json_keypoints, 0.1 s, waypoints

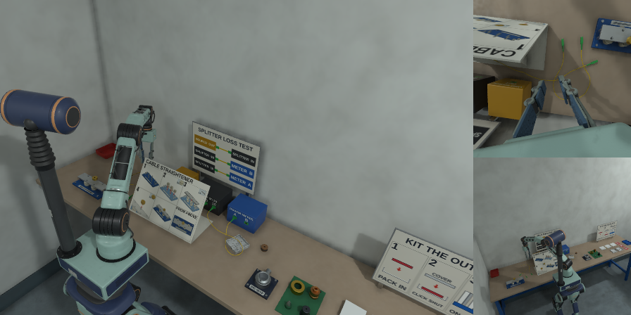R 531 335 1006, -12 -5 -99, -38 92 1, 34. Base. Camera -498 -798 1977, 74 41 -53, 52 -85 8
{"arm": {"points": [545.8, 340.6, 1125.4, 541.2, 310.3, 1006.3, 520.7, 360.0, 1006.6]}, "base": [0.0, 0.0, 0.000]}

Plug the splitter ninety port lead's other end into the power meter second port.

{"arm": {"points": [543.0, 359.3, 1120.1, 531.5, 330.1, 1001.2, 519.6, 382.6, 1001.7]}, "base": [0.0, 0.1, 0.000]}
